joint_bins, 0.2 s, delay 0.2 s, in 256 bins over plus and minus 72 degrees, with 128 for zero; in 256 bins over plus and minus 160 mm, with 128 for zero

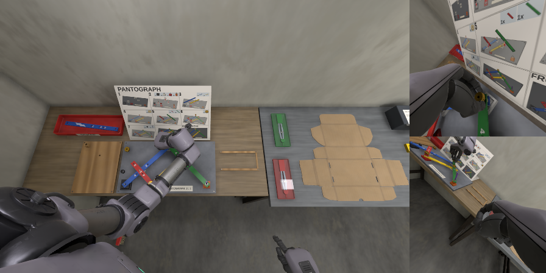R joints -38 27 131 41 -57 -34, 251 -270 166, 0 0 -100, 70 71 0, 0, tips 33 78 95, 26 110 121, 5 40 64, -11 37 59, -27 36 54. L joints 2 -2 71 -37 -85 111, 367 365 51, -1 0 -100, 23 -97 0, 17, tips 14 -31 124, 22 -63 125, 5 -63 125, -12 -43 56, -28 -40 51. Torso joints 623. Base. Head 35 68. Camera 207 33 939, 31 22 -93, 57 -82 0

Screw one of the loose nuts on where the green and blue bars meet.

128 128 128 128 128 128 0 128 128 128 128 128 128 128 128 128 128 128 128 128 128 128 118 134 138 141 153 90 5 128 128 128 128 128 128 128 128 128 128 128 128 128 128 128 128 128 128 128 128 128
